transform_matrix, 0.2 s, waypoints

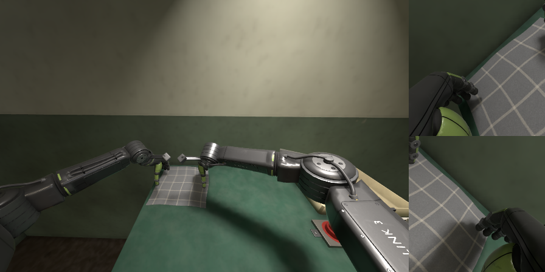R 608 32 851, -1 2 -100, 99 17 0, 90, tips 15 -6 125, 21 99 125, 4 99 126, -13 100 121, -28 99 105. L 616 226 849, 0 -2 -100, -99 14 0, 90, tips 15 5 124, 21 -99 125, 4 -99 125, -13 -99 121, -28 -99 105. Base. Camera 115 5 1305, 90 3 -44, 4 -100 0
right matrix: -0.166 0.986 -0.006 0.608 0.986 0.166 0.017 0.032 0.018 -0.003 -1.000 0.851; gripper: 0.090; thumb: 0.015 -0.006 0.125; index: 0.021 0.099 0.125; middle: 0.004 0.099 0.126; ring: -0.013 0.100 0.121; little: -0.028 0.099 0.105
left matrix: -0.143 -0.990 -0.004 0.616 -0.989 0.143 -0.022 0.226 0.023 0.000 -1.000 0.849; gripper: 0.090; thumb: 0.015 0.005 0.124; index: 0.021 -0.099 0.125; middle: 0.004 -0.099 0.125; ring: -0.013 -0.099 0.121; little: -0.028 -0.099 0.105
base: 0.000 0.000 0.000

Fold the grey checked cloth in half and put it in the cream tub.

right matrix: -0.165 0.986 -0.006 0.608 0.986 0.165 0.018 0.032 0.018 -0.003 -1.000 0.833; gripper: 0.089; middle: 0.004 0.099 0.125; little: -0.028 0.099 0.106
left matrix: -0.143 -0.990 -0.003 0.613 -0.989 0.143 -0.023 0.225 0.023 -0.001 -1.000 0.830; ring: -0.013 -0.100 0.121
